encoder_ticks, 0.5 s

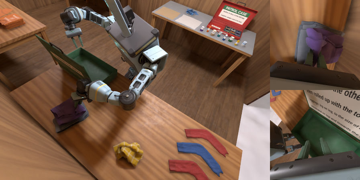R joints 114 74 -67 121 123 -81 -22, 399 -250 265, -1 58 -82, 94 -26 -19, 35. L joints 110 31 -92 95 -122 75 162, 613 135 80, 45 2 -89, 89 3 45, 13. Torso joints 402. Base. Camera 612 689 941, -41 -42 -81, -81 58 11
3344,2894,1282,3419,3449,1127,1800,35,3303,2396,997,3132,662,2905,3889,13,402,0,0,2048

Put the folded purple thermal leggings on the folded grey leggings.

3344,2894,1282,3420,3449,1127,1800,35,3290,2387,998,3113,686,2909,3874,8,402,0,0,2048
